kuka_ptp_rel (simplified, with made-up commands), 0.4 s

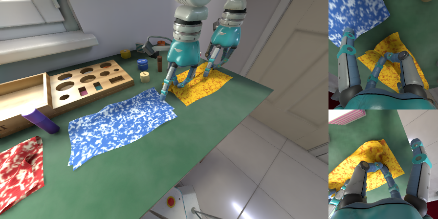R joints 76 50 -86 82 -91 70 6, 522 -257 808, 0 0 -100, -76 -65 0, 0, tips 0 -11 121, 76 0 121, 0 0 122, -75 0 122. L joints 82 -2 -78 57 -102 82 115, 431 -99 804, -1 1 -100, 77 64 0, 0, tips 0 12 120, 79 0 121, 0 1 121, -76 0 122. Torso joints 416. Base. Head -8 48. Camera 155 -11 1006, 66 -9 -74, -14 -99 0

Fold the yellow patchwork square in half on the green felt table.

R: PTP_REL {A1 -0.17, A2 0.33, A3 -0.03, A4 0.34, A5 -0.10, A6 -0.14, A7 0.01}
L: PTP_REL {A1 -0.03, A2 -0.13, A3 -0.07, A4 0.12, A5 -0.05, A6 -0.02, A7 0.25}
